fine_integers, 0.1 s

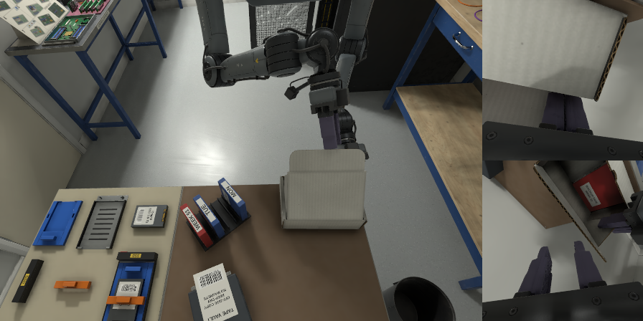R 581 57 247, 69 14 -71, -67 48 -56, 34. L 619 146 90, 99 4 -14, -5 100 -7, 6. Base. Camera 940 -117 710, -56 -7 -82, 0 100 -9
58131,5658,24696,-12669,20185,-3488,3361,61893,14620,8980,-959,17098,-253,633,0,0,0

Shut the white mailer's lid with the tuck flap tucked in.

59271,7209,24948,-14513,20193,-4009,3361,61886,14591,8942,-972,17126,-231,0,-3,-6,1
